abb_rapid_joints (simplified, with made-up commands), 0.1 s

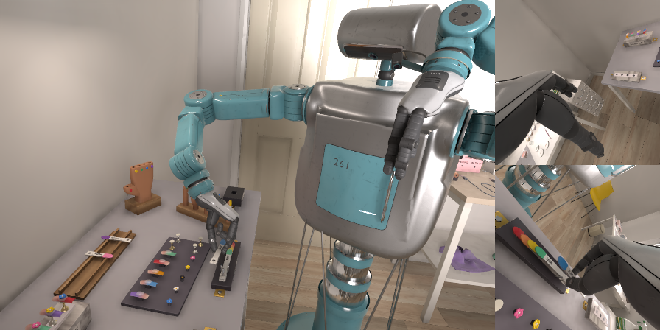R joints 85 61 -99 106 118 -48 -98, 430 -202 77, 31 16 -94, -46 89 0, 0, tips 15 37 124, 16 59 125, 7 45 63. L joints 113 39 -61 130 86 -112 86, 385 140 393, 0 0 -100, -100 0 0, 96, tips 15 12 123, 21 -106 124, 4 -106 125. Torso joints 301. Base. Camera 900 227 532, -74 -57 -35, -63 77 7
T_ROB_R: MoveAbsJ [84.7,61.3,-99.3,105.9,117.7,-48.0,-98.4], v10, fine, tool0;
T_ROB_R: g_MoveTo 0.4;
T_ROB_R: Set_thumb [15.4,36.9,124.3];
T_ROB_R: Set_index [15.6,59.3,125.4];
T_ROB_R: Set_middle [6.5,45.3,63.1];
T_ROB_L: MoveAbsJ [112.8,39.0,-61.1,129.9,86.1,-112.0,85.9], v10, fine, tool0;
T_ROB_L: g_MoveTo 96.0;
T_ROB_L: Set_thumb [15.2,12.0,123.1];
T_ROB_L: Set_index [21.2,-105.7,124.2];
T_ROB_L: Set_middle [4.1,-106.2,125.3];
Set_torso [300.6];
Set_base [0.0,0.0,0.0];

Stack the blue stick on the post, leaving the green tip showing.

T_ROB_R: MoveAbsJ [83.1,59.7,-99.5,106.3,117.3,-49.4,-101.3], v150, fine, tool0;
T_ROB_R: g_MoveTo 0.0;
T_ROB_R: Set_thumb [16.2,44.8,122.0];
T_ROB_R: Set_index [16.7,52.0,123.1];
T_ROB_R: Set_middle [6.5,45.3,63.0];
Set_base [0.2,0.0,0.0];
